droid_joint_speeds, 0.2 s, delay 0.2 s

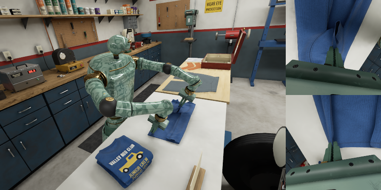R joints 99 37 -100 86 -112 114 -80, 499 -211 32, -41 1 -91, 91 1 -41, 3. L joints 96 10 -89 49 147 -129 -3, 581 111 56, -41 -1 -91, -91 -1 41, 3. Torso joints 237. Base. Camera 822 -821 631, -46 76 -45, 87 48 -8

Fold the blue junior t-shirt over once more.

[0.00, 0.00, 0.00, 0.00, 0.00, 0.00, 0.00, 0.96, -0.01, -0.01, 0.00, -0.01, -0.01, 0.01, -0.01, 0.96, 0.000, 0.000, 0.000, 0.00]
